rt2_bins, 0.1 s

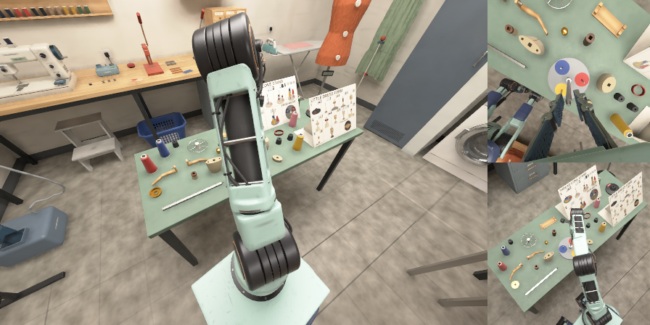R 471 -328 236, 0 0 -100, 63 -78 0, 26. Base. Camera -17 87 705, 53 -41 -74, -61 -79 0

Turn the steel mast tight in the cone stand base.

0 128 128 128 128 128 170 207 128 128 128
